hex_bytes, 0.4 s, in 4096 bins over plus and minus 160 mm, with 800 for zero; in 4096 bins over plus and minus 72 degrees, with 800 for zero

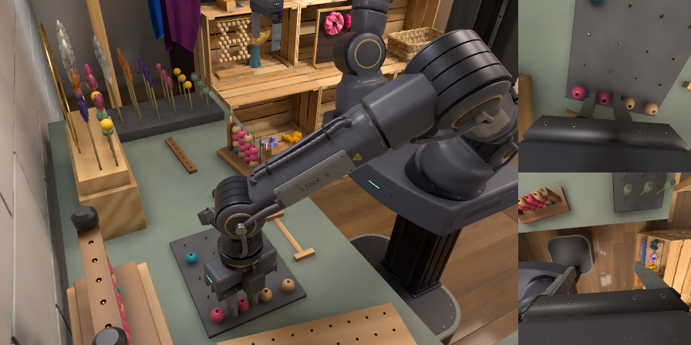R 20 360 1105, -1 100 0, -44 0 90, 110. L -25 589 409, 0 100 0, 81 0 58, 30. Base. Camera 612, 0 60 80, 100 -1 0

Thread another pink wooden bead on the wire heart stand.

8008008008008008000007FC7FF735800800800DE5800800800
